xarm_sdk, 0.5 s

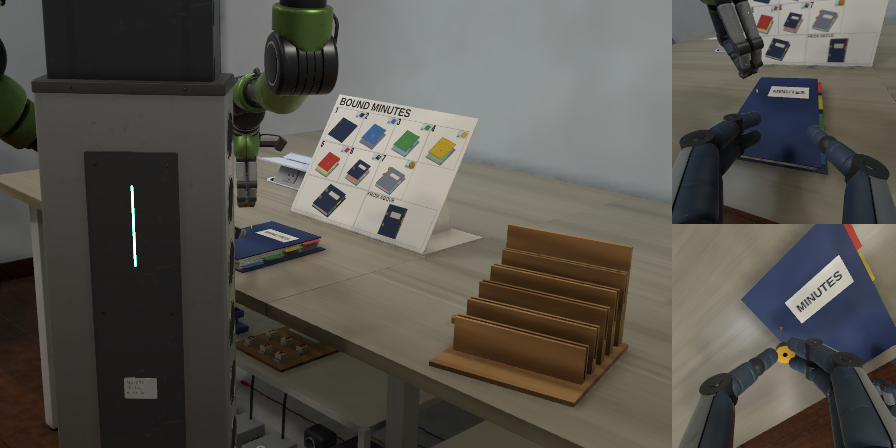R 473 -91 92, -3 -1 -100, -99 -16 3, 10, tips 0 -15 145, 12 12 146, -12 12 146. L 311 -69 77, 76 -50 -41, -60 -79 -16, 50, tips 0 34 145, 12 -33 147, -12 -33 147. Base. Camera -1341 -254 565, 96 -1 -28, -1 -100 2
right.set_servo_cartesian([473.0, -90.6, 92.0, 178.3, -0.3, -81.0])
right.set_gripper_position(70)
right.move_thumb(0.0, -15.2, 144.8)
right.move_index(11.5, 12.3, 146.2)
right.move_middle(-11.5, 12.1, 146.5)
left.set_servo_cartesian([311.1, -68.6, 77.2, -159.1, -63.8, -56.1])
left.set_gripper_position(334)
left.move_thumb(0.0, 33.9, 145.4)
left.move_index(11.5, -32.8, 146.7)
left.move_middle(-11.5, -32.8, 146.7)
base.move(0.0, 0.0, 0.0)

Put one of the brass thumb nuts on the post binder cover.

right.set_servo_cartesian([476.4, -95.6, 75.9, 178.4, 0.0, -81.0])
right.set_gripper_position(1)
right.move_thumb(0.0, -3.2, 140.3)
right.move_index(11.5, 3.5, 142.6)
right.move_middle(-11.5, 2.1, 142.5)
left.set_servo_cartesian([315.7, -73.7, 59.2, -158.3, -63.8, -56.8])
left.move_thumb(0.0, 33.7, 145.3)
left.move_index(11.5, -32.9, 146.7)
left.move_middle(-11.5, -32.9, 146.7)
